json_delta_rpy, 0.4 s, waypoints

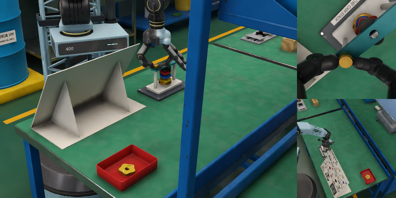R 487 255 976, 0 2 -100, 32 95 2, 21, tips 0 -25 157, 30 122 159, 0 20 159, -30 120 161. Base. Camera 1905 -309 1640, -83 31 -47, 34 94 2

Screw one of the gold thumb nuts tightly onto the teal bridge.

{"arm": {"position": {"x": -1.2, "y": -1.3, "z": 0.2}, "rotation": {"roll": -0.2, "pitch": -0.4, "yaw": -42.6}, "grip": 0.03, "thumb": {"thumb_x": 0.0, "thumb_y": 9.6, "thumb_z": -3.2}, "index": {"index_x": 0.0, "index_y": -12.7, "index_z": 9.8}, "middle": {"middle_x": 0.0, "middle_y": -13.5, "middle_z": -5.5}, "ring": {"ring_x": 0.0, "ring_y": -10.7, "ring_z": 7.9}}, "base": {"forward": 0.1, "left": 0.0, "turn_left": 0.0}}
